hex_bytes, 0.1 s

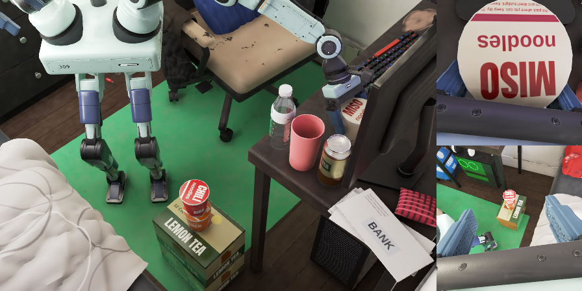R -470 679 945, 74 63 -26, -29 -6 -96, 94. L 336 989 870, 35 82 -46, -79 0 -61, 87. Camera 1817, -2 78 63, 100 3 0

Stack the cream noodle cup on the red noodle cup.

8008008008008008000008258037A180080080017C
